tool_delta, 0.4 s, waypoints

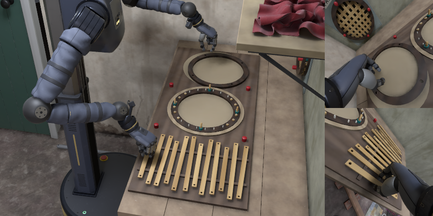R -70 1254 1241, -3 99 -14, 97 0 -22, 5, tips 15 32 124, 16 60 126, 6 44 68, -10 40 60, -21 40 55. L 217 1160 1876, 0 100 0, -98 0 21, 12, tips 15 -28 124, 15 -66 126, 6 -44 74, -10 -40 66, -21 -39 60. Base. Camera 1285, 0 63 77, 100 1 0

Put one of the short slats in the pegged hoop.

R502502462500500499495t501510496i501490496m500500496r500501497l500501498 L500500500500500500501t500500500i500500500m500500500r500500499l501500499 B500500500
